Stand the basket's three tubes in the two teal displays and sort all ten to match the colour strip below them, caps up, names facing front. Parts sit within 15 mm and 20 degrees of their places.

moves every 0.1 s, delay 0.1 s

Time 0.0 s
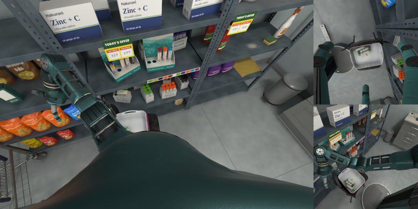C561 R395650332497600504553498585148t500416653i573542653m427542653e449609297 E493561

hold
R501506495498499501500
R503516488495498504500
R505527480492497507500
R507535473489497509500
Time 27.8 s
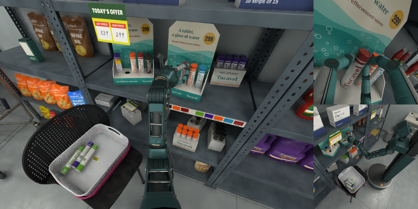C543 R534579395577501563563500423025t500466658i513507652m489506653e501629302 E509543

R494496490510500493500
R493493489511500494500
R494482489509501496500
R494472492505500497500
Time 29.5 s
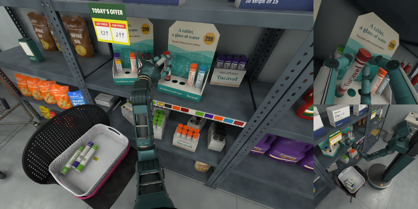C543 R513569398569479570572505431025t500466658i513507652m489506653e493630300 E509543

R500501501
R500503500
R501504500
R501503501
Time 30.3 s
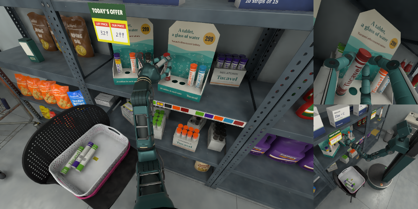C543 R513571398569480570572506431025t500466658i513507652m489506653e493630299 E509543

R500506501
R501505501
hold
hold
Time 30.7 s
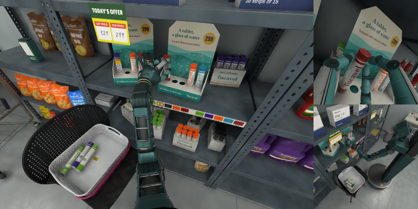C543 R513573398569480570572506431025t500466658i513507652m489506653e493631298 E509543

hold
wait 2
R501504504497500501500
R503509507494500502500
R504511508492500504500
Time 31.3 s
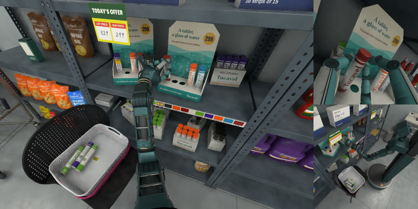C543 R513574399569483570572504431025t500466658i513507652m489506653e493631299 E509543

R504510508492500504500
R504507507493500504500
R503504506494500503500
hold
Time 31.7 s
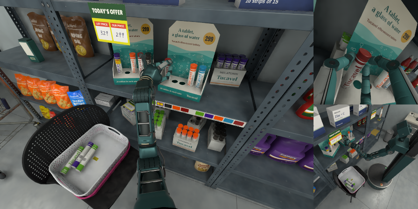C543 R515579403570495572572501430025t500466658i513507652m489506653e493628302 E509543

hold
hold
Rt500494499i503502500m497502500
Rt500496499
Rt500496499m497502500
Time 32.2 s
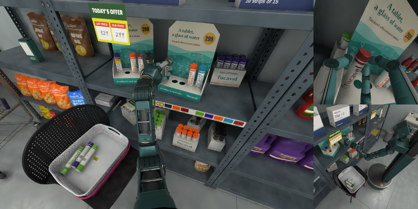C543 R515579403570496572572500430028t500463657i514508652m488507653e494627303 E509543

Rt500496498i504502500m497502500
hold
Rt500496498
Rt500499498
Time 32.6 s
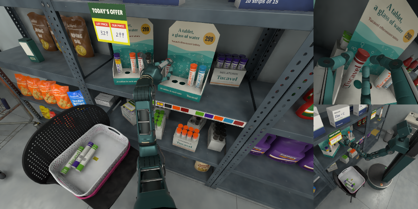C543 R515579403570496572572500430036t500459655i517510652m485509653e494627303 E509543

Rt500501498
hold
hold
R494500493
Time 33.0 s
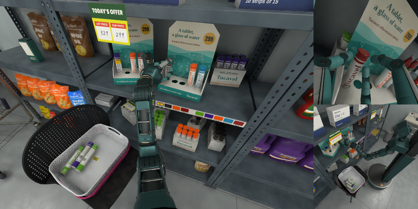C543 R515579403570496572572500430037t500459653i518511652m484509653e494627303 E509543

R487501485
R487501478499501501500
R495501475499502501500
R517500477500504501500
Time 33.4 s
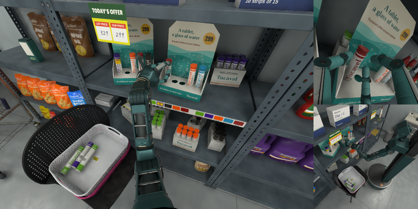C543 R511579397570497572572500430037t500459653i518511652m484509653e491630300 E509543

R537501480499505501500
R545500482499506501500
R543500483499506501500
R534500487500505501500
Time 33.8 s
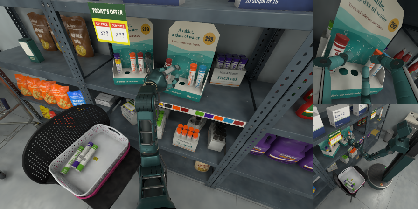C543 R523579388574499567567500426037t500459653i518511652m484509653e496633297 E509543

R524500491500504500500
R512500496
hold
hold
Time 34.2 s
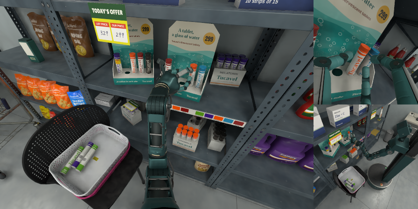C543 R534579384578499563563500422037t500459653i518511652m484509653e501634296 E509543

hold
R500500500
R504500502500500501500
R511499507
R515499511
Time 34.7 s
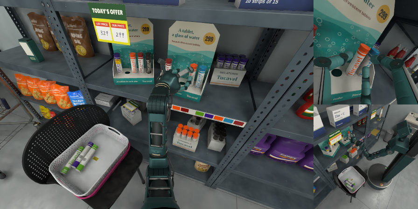C543 R536579385578500563563501422037t500459653i518511652m484509653e501634296 E509543

R515500511
R513499510
R511499509
R508500506
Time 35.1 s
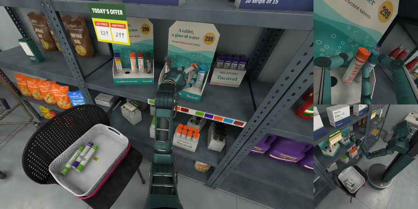C543 R542579389578500562562500422037t500459653i518511652m484509653e505632299 E509543

R504500503
hold
hold
Rt500506500i497498501m504498500
Rt500504502
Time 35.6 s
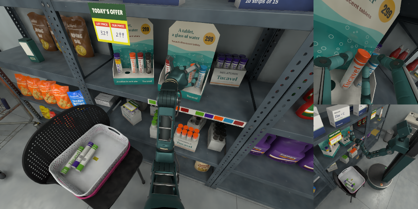C543 R543579390578500563563501422035t500460653i518510652m485509653e506631299 E509543

Rt500506501i496498500m504498499
Rt500506501m503498499
Rt500506501
Rt500506501m504498499
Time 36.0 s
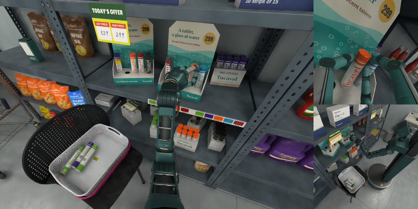C543 R543579390578500563563501422028t500465655i515508653m488507653e506631299 E509543

Rt500506501i498499500m505497499
Ri497498499
Rt500508500m506497498
Ri497498498m506496496
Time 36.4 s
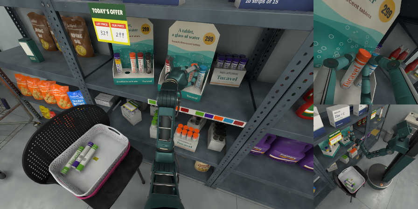C543 R543579390578500563563501422026t500466657i514508653m488507654e506631299 E509543

Rm506497497
hold
R500500499
R497499497503500497500
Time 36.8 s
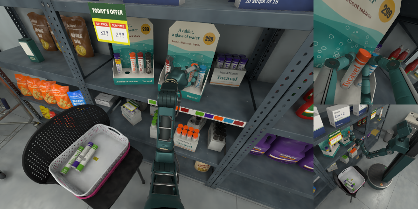C543 R543579390578500563563501422025t500466658i513508652m489507653e506631299 E509543

R494497495506500494500
R493494492509501493500
R494491489511501494500
R495481489509500496500
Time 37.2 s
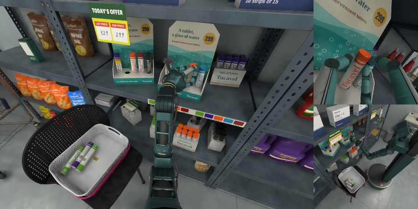C543 R541577388578488561562503422024t500466658i512507652m490506653e505634296 E509543

R495471491505499498500
R491474497502494498500
R486482503500488497500
R484491507499485497500
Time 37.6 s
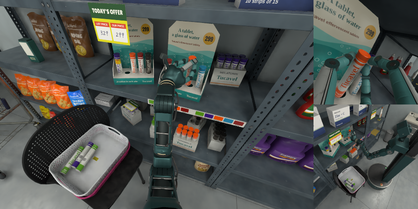C543 R537567385573481565567506426023t500466658i512507651m490505653e504634297 E509543

R485497508499485497500
R490505507500489498500
R496510505500494499500
R499508503
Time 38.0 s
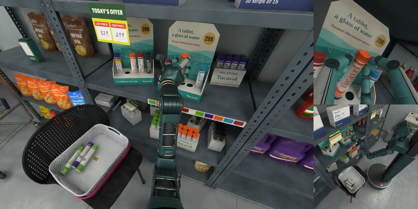C543 R532567389560479577580503439023t500466658i512507651m490506653e507634296 E509543

hold
hold
R500499500500498498500
R500499500501496496500
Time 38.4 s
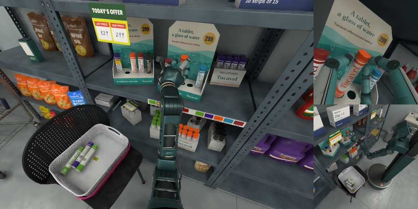C543 R531568389558478579581501441023t500466658i512507651m490506653e508635295 E509543

R501499500502496496500
R501499501501497497500
R500501501500498498500
R500502501
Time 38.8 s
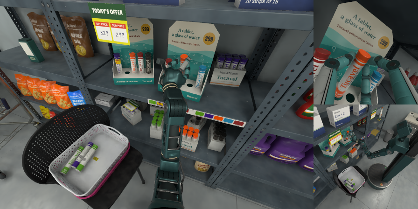C543 R531568390553475581583499445023t500466658i512507651m490505653e509635294 E509543

R501504501
R501504500
R500503500
R500502500
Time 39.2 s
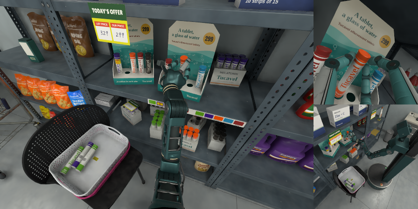C543 R532570390553475581584498445023t500466658i512507651m490506653e510636293 E509543

R499502499
R499502498
R500504499
R501506501
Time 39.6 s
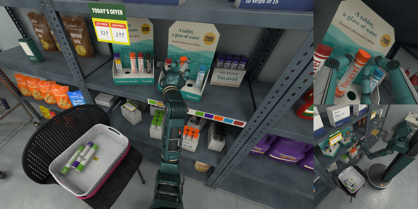C543 R531571389553475581584498445023t500466658i512507651m490505653e510637292 E509543

R501505501
hold
hold
hold
R501505504498500501500
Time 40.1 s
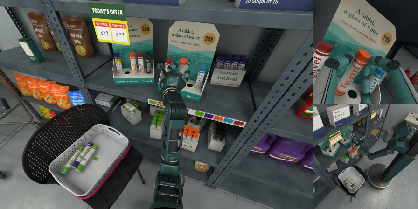C543 R532573390553475581584498445023t500466658i512507651m490505653e509637291 E509543

R503510507495500502500
R505511508493500504500
R505509509492500504500
R503506508492500504500
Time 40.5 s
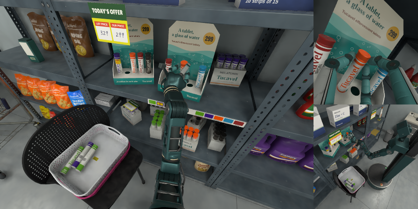C543 R533577393554485583584497445023t500466658i512507651m490505653e510636293 E509543

R502504505494500503500
R501502502497500502500
R501500501
hold
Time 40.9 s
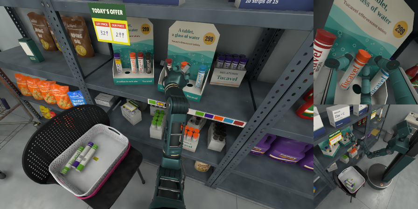C543 R534578395554491584584496446023t500466658i512507651m490505653e511634295 E509543

hold
Rt500494499i503502500m497502500
Rt500496499
Rt500496499
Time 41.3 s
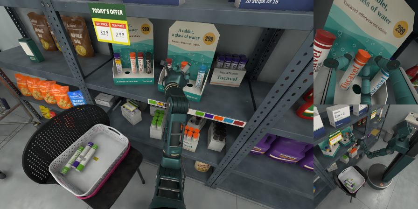C543 R534578395554491584584497446028t500462657i514508651m489506652e511634296 E509543

Rt500494499i503502500m497502500
Rt500496498i504502500m497502500
Rt500496498i504502501
Rt500498498
